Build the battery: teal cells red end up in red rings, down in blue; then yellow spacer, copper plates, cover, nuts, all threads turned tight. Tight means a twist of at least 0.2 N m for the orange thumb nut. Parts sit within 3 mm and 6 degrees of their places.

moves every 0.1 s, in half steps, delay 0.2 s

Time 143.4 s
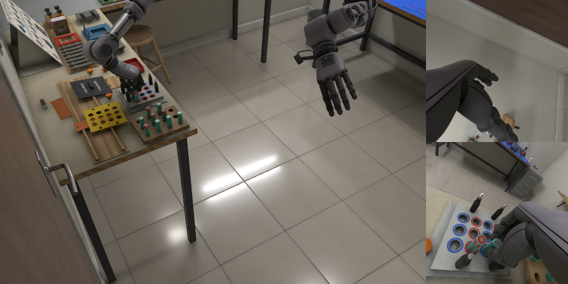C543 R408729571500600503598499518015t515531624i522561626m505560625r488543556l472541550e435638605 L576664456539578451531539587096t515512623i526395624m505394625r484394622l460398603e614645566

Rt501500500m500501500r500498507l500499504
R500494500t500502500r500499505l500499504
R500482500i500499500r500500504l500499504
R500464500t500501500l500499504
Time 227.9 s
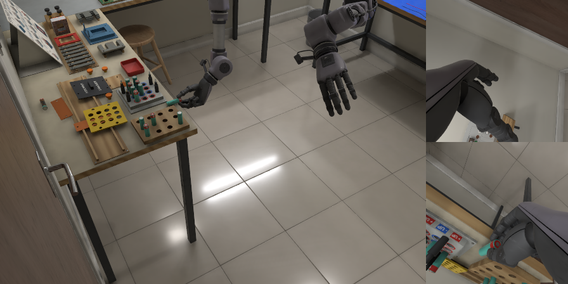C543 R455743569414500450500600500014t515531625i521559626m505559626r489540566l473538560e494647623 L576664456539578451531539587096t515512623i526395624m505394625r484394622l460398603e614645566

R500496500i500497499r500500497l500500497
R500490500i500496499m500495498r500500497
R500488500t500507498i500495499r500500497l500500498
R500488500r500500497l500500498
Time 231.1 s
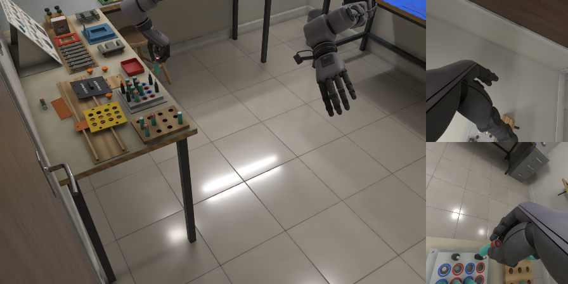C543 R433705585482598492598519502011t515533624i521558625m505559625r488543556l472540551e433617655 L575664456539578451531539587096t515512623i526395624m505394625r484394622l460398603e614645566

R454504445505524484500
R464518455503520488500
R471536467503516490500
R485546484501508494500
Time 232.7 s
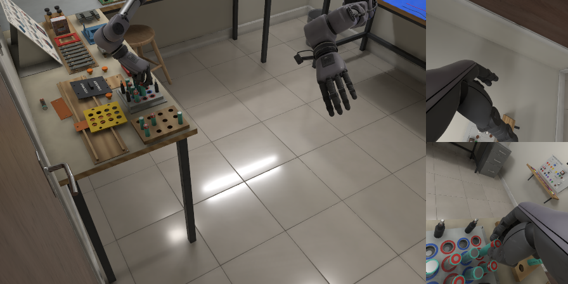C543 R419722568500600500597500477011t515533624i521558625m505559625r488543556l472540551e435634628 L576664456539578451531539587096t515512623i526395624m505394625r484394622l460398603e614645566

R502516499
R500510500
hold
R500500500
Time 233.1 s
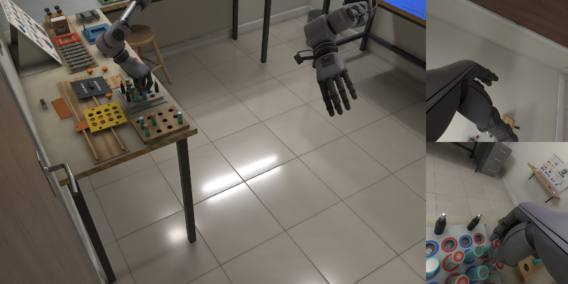C543 R420726568500600500597500477011t515533624i521558625m505559625r488543556l472540551e437636624 L576664456539578451531539587096t515512623i526395624m505394625r484394622l460398603e614645566

hold
R500500500
R500506500
R500512500
R500514500
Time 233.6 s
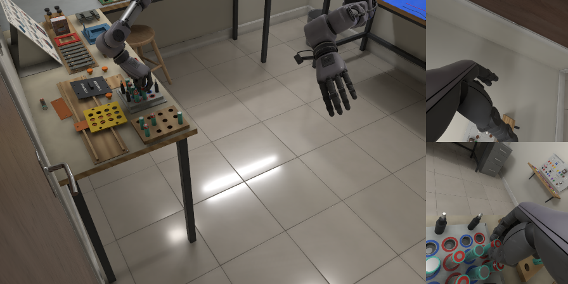C543 R420726568500600500597500477011t515533624i521558625m505559625r488543556l472540551e437637624 L576664456539578451531539587096t515512623i526395624m505394625r484394622l460398603e614645566

R500512500
hold
R500502500
hold
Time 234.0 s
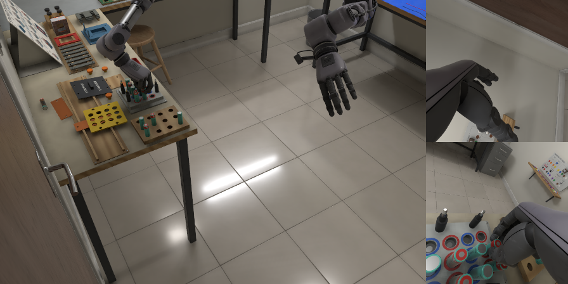C543 R420729568500600500597500477011t515533624i521558625m505559625r488543556l472540551e438638622 L575664456539578451531539587096t515512623i526395624m505394625r484394622l460398603e614645566

hold
Rt500505499i500497499m500497499
Rt500501500i500499500m500499500
Rt500499500i500501500m500501500
hold
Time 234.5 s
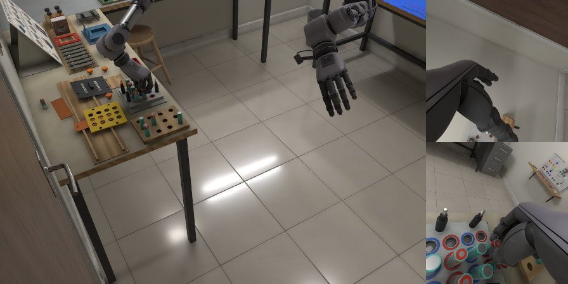C543 R419729568500600500597500477012t515532624i521558625m505559625r488543556l472540551e438638622 L575664456539578451531539587096t515512623i526395624m505394625r484394622l460398603e614645566

Rt500499500i500502500m500501500
Rm500502500
Rt500497500i500504500m500504500
Ri500503500
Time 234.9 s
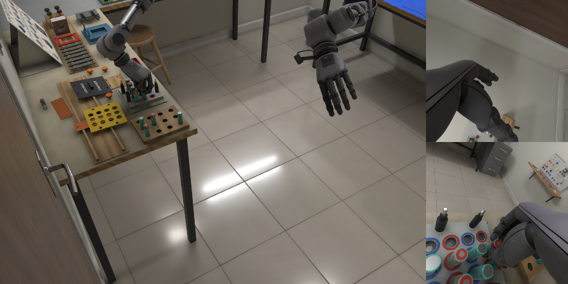C543 R420729568500600500597500477015t515530624i522560626m505561625r488543556l472540551e438638622 L576664456539578451531539587096t515512623i526395624m505394625r484394622l460398603e614645566

hold
Rt500500499i500503500m500501500r500498504l500499504
R500496500t500501500i500502500r500497506l501498505
R500484500r500498508l501498506
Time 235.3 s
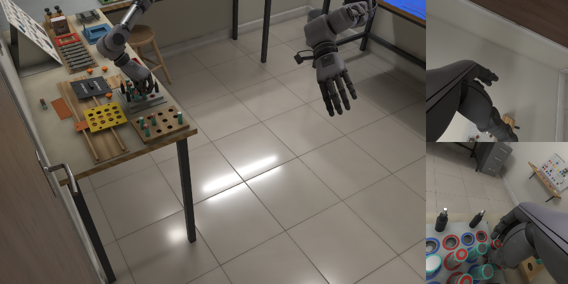C543 R420729568500600500597500477021t515528624i522563626m505564625r488543556l472540551e438638622 L576664456539578451531539587096t515512623i526395624m505394625r484394622l460398603e614645566

R498468501500504500500l500499504
R498450501500508500500r500500504l500500503
R505448494500512500500l500500502
R519454481500516497500
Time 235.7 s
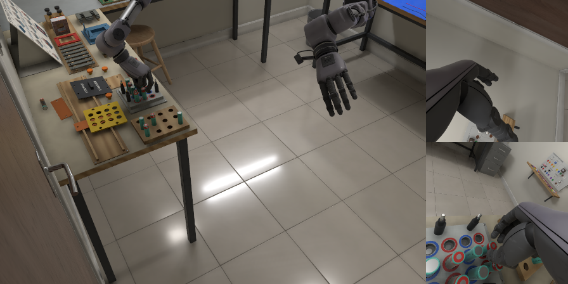C543 R419722568500600500597500474021t515529624i522565626m505564625r489540565l473538558e435635628 L576664456539578451531539587096t515512623i526395624m505394625r484394622l460398603e614645566

R538470464500520497500
R556488448500522500500
R568498437500524500500
R573500431500526500500
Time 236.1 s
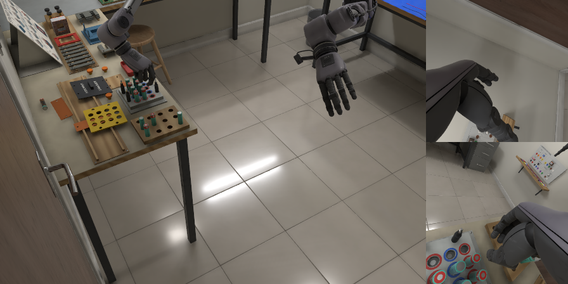C543 R425716562500600500593500463021t515529624i522565626m505564625r489540566l473538559e435633632 L575664456539578451531539587096t515512623i526395624m505394625r484394622l460398603e614645566

R570500430500526500500
R570500430498526501500
R572500432498526501500
R572500432500526500500
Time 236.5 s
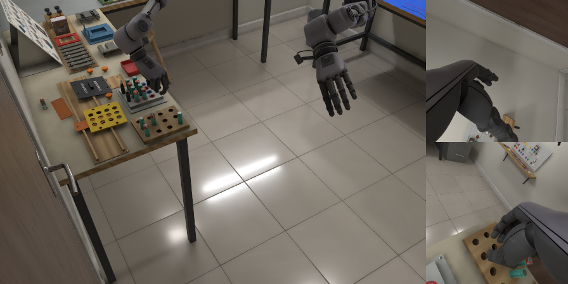C543 R441716547500600501584500445021t515529624i522565626m505565625r489540566l473538559e449641627 L576664456539578451531539587096t515512623i526395624m505394625r484394622l460398603e614645566

R565504437499524498500
R553512448500522500500
R535518467500516500500
R519522481498512501500
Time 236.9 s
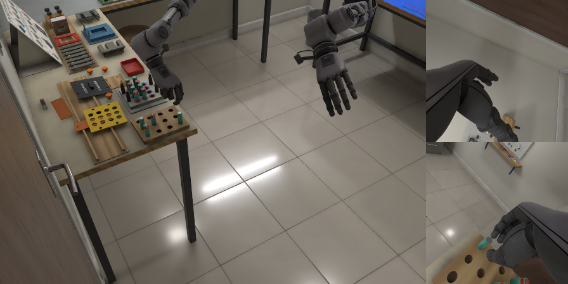C543 R455716533501600500572500430021t515529624i522565626m505565625r489540566l473538559e468648619 L576664456539578451531539587096t515512623i526395624m505394625r484394622l460398603e614645567

R505518496
R501508502500502500500
hold
R500500500
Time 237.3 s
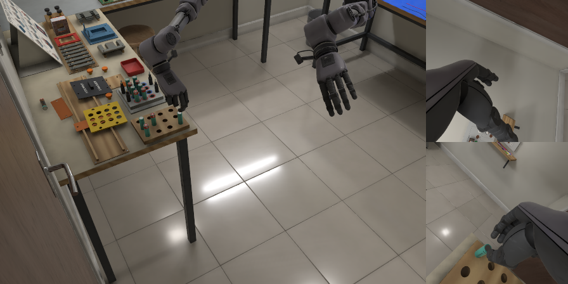C543 R459720530500600500566500425021t515529624i522565626m505565625r489540566l473538559e475649614 L576664456539578451531539587096t515512623i526395624m505394625r484394622l460398603e614645566

hold
R500506500t500497500i500503500m500503500
R500516500
R502526499m500503500
R500534500
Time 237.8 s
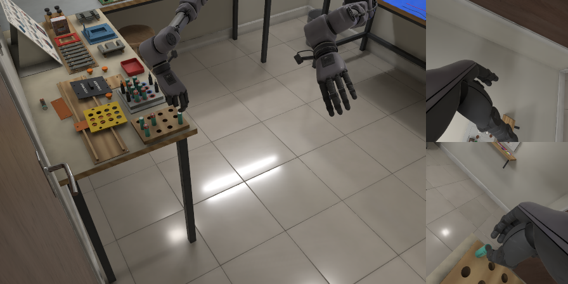C543 R459721530500600500566500425024t515528624i522566626m505566625r489540566l473538559e475649614 L576664456539578451531539587096t515512623i526395624m505394625r484394622l460398603e614645566

R500532500
R500528500
R502518499
hold
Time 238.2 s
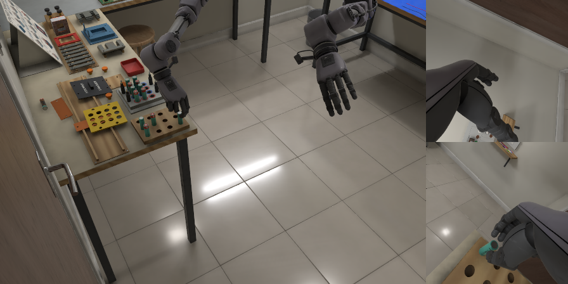C543 R459728530500600500566500425027t515526624i522568626m505568625r489540566l473538559e475650611 L576664456539578451531539587096t515512623i526395624m505394625r484394622l460398603e614645566

R500500500
hold
hold
Rt500504500i500496500m500496500
Rt500505500i499494500m500495500
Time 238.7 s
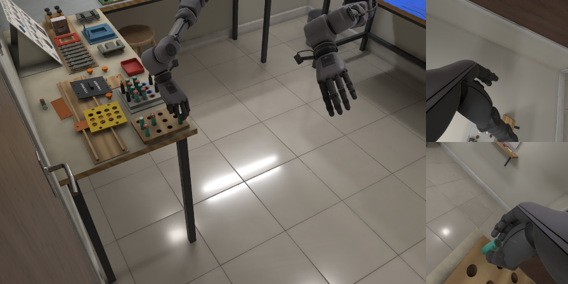C543 R459730530500600500566500425027t515526624i522568626m505568625r489540566l473538559e475650611 L576664456539578451531539587096t515512623i526395624m505394625r484394622l460398603e614645566

Rt500505500i499494500m500495500
Rt500504500i499494500m500495500
Rt500504500m500495500
Rt500502499i500497499m500499499
